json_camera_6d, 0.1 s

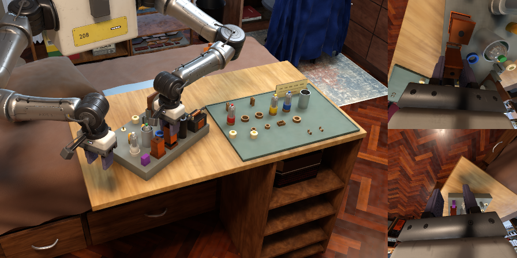R -267 89 1247, -2 78 62, -89 -30 35, 42. L -81 -3 1487, -1 78 63, -78 -40 48, 31. Base. Camera 1829, 1 -78 -62
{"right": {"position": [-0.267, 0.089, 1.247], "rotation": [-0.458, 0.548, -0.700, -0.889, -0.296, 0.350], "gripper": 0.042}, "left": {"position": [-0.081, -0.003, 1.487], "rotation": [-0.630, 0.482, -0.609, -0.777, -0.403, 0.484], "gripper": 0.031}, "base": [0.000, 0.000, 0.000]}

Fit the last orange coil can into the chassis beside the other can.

{"right": {"position": [-0.267, 0.089, 1.246], "rotation": [-0.458, 0.548, -0.700, -0.889, -0.296, 0.350], "gripper": 0.042}, "left": {"position": [-0.081, -0.001, 1.488], "rotation": [-0.630, 0.482, -0.609, -0.777, -0.403, 0.484], "gripper": 0.000}, "base": [0.000, 0.000, 0.000]}
